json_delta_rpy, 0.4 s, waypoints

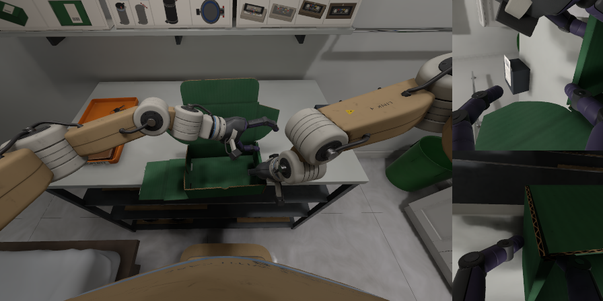R 371 -108 806, 41 16 -90, -9 99 13, 8, tips 0 -12 145, 0 12 147. L 430 -117 915, 18 -88 -44, -9 43 -90, 75, tips 0 54 145, 0 -38 147. Base. Head 0 54. Camera 99 -1 1311, 58 0 -81, 0 -100 0

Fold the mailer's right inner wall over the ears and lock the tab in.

{"right": {"position": {"x": -1.0, "y": 1.8, "z": 20.1}, "rotation": {"roll": -3.2, "pitch": 0.0, "yaw": -1.4}, "grip": 0.12, "thumb": {"thumb_x": 0.0, "thumb_y": -5.1, "thumb_z": 0.0}, "index": {"index_x": 0.0, "index_y": 3.5, "index_z": 0.0}}, "left": {"position": {"x": -27.8, "y": 93.5, "z": 9.7}, "rotation": {"roll": -0.4, "pitch": 0.0, "yaw": -0.2}, "grip": 0.49, "thumb": {"thumb_x": 0.0, "thumb_y": -14.3, "thumb_z": 1.3}, "index": {"index_x": 0.0, "index_y": -0.3, "index_z": -0.3}}, "base": {"forward": 0.0, "left": 0.2, "turn_left": 0.0}}
